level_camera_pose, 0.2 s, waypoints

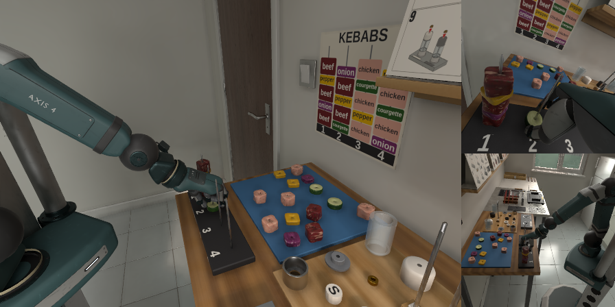R -80 374 518, 4 94 33, 100 0 -10, 17, tips 15 25 124, 15 71 126, 6 44 65. Base. Camera 406, -4 41 91, 100 9 0
R480593379504594533600500490017t500500500i500500500m500500500 B500500500

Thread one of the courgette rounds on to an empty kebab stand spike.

R480593379504594533600500490003t500502499i500498500
